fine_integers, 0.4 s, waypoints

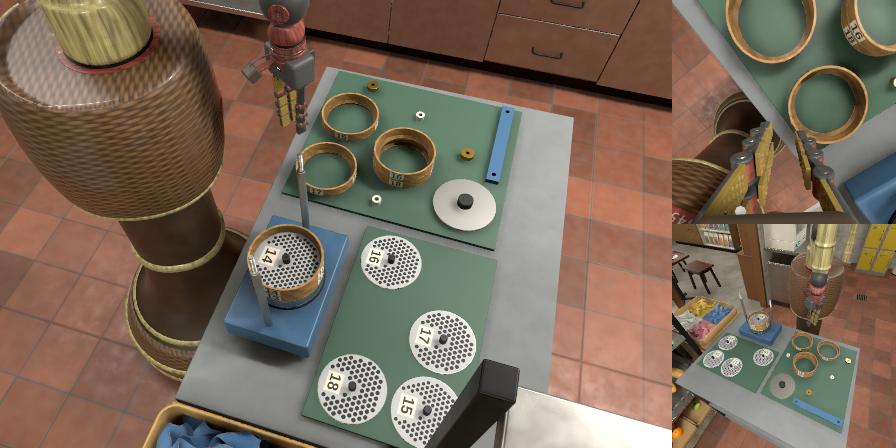R 351 -61 132, 0 0 -100, 52 -86 0, 26. Base. Camera 329 -854 959, 7 54 -84, 99 -13 0
35068,-6118,13172,30216,8447,-31,2632,0,0,0

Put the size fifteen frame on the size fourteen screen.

44133,7924,8933,30210,8449,27,2631,18,9,1
